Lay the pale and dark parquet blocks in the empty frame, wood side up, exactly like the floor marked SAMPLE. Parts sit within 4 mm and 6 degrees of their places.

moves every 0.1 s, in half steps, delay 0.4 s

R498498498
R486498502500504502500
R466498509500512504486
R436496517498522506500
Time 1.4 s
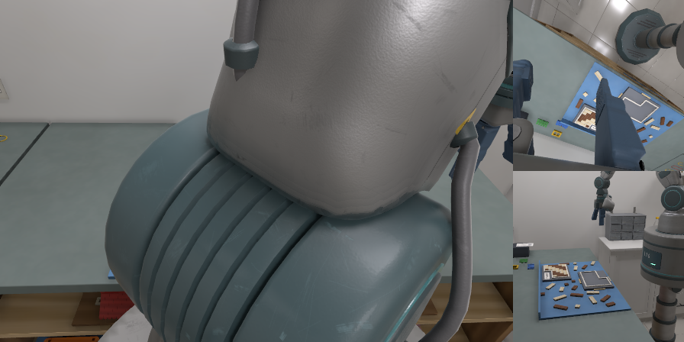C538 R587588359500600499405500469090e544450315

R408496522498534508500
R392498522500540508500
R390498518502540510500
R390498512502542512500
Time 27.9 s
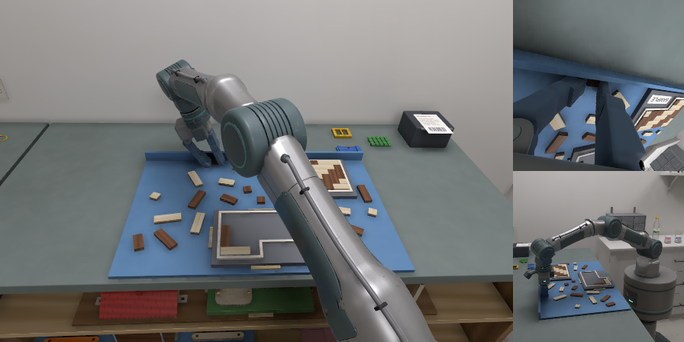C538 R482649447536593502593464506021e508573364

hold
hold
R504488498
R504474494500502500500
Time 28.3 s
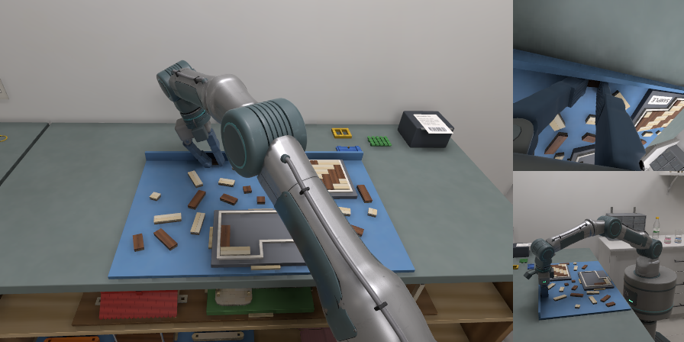C538 R482649447535593502593464507018e508573364

R511462470500516502500
R517462442500530502500
R527468412500546500500
R532482393500560500500
R536492383500566500500
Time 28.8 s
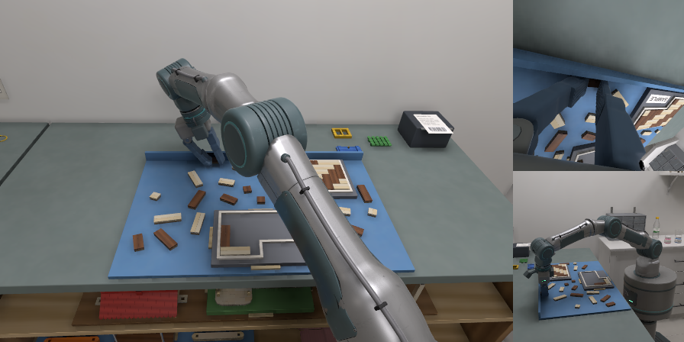C538 R482646446536593501593464505018e509570363

R536496381498566500500
R536496381498566500500
R534496381498566500500
R534496381498566502500
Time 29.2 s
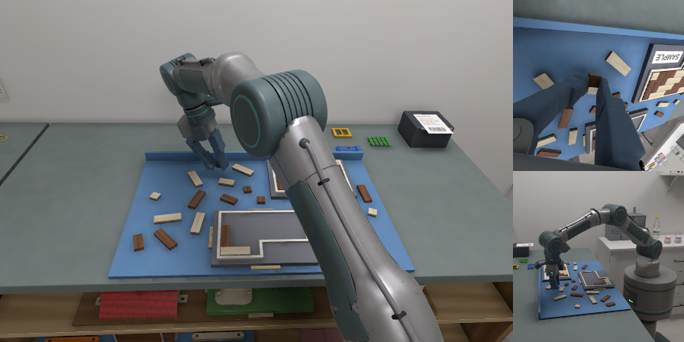C538 R488641427533594490589465470018e515552353

R534498381498566502500
R536498383498566500500
R534498385498566500500
R530498396498558502500
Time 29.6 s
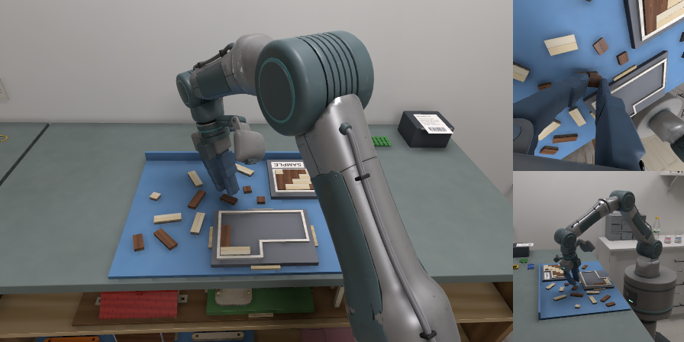C538 R494641404526594478569465436018e522541344

R525502412498548502500
R519504438498534500500
R513504462498522500500
R504502482
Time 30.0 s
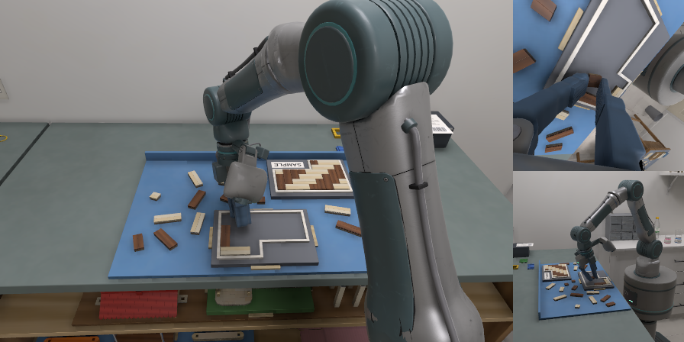C538 R502641377511594468526466410018e534526326

hold
R500498498500500500500
hold
R502498498
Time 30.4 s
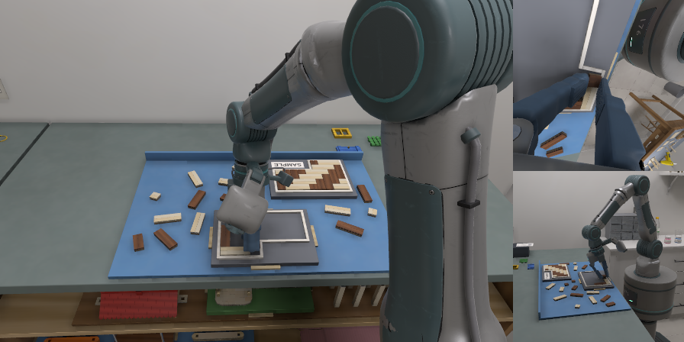C538 R505642365503594466505466406018e538523320

R502500498500502500500
R500504498
R500506498
R500506498
R500502498
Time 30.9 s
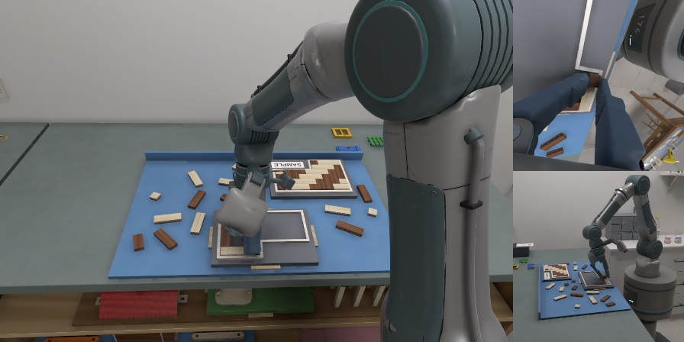C538 R505642365502594466505466406018e538523320

R498500496
R498500496
R498502498500500500503
hold
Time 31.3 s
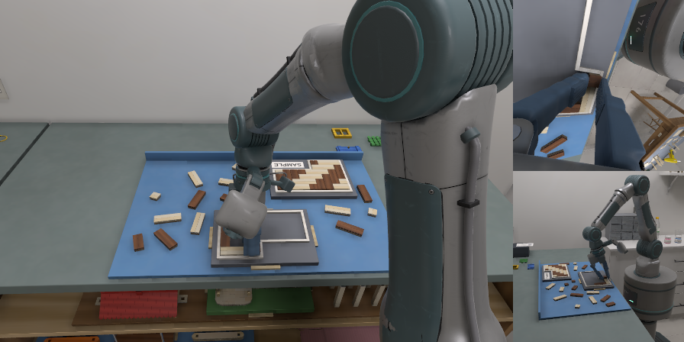C538 R505644365502594466504466406018e538523320

hold
hold
hold
hold
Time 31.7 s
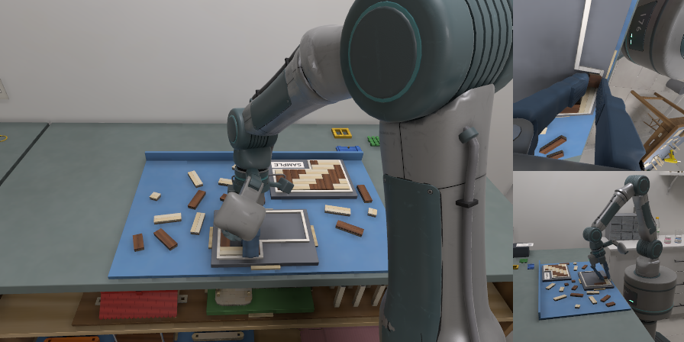C538 R504644365502594466504465406021e538523321

R502486498
R498474500
R476472512504502500500
R450480527508506500540
R419488545514512500540
